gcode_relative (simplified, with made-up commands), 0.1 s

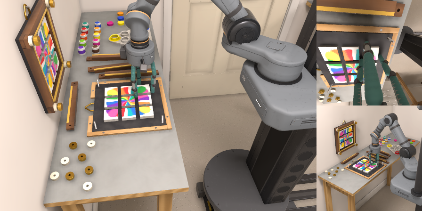R 507 -140 24, -1 1 -100, -70 -71 0, 64. Camera 544 667 700, -9 -72 -69, -99 12 0

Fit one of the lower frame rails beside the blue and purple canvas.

G91 G1 X0.3 Y-0.5 Z7.5 A0.0 B0.0 C0.0 S73.8
